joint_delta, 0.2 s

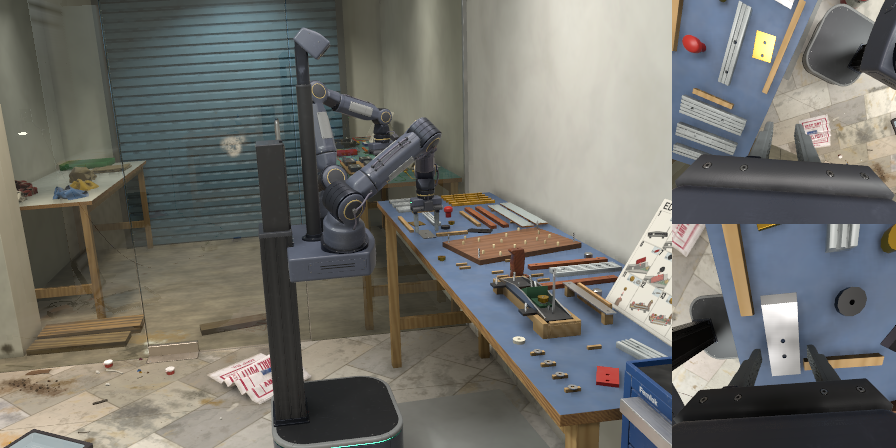R joints -23 63 29 88 -50 60 -14, 405 116 886, 0 0 -100, 100 0 0, 64. L joints 15 -7 -10 109 -21 70 -89, 302 403 1072, 0 0 -100, -94 -34 0, 30. Torso joints 533. Base. Camera -159 -2175 1499, 9 97 -24, 99 -11 -6

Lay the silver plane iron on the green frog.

R500512491502491484505500 B500500500
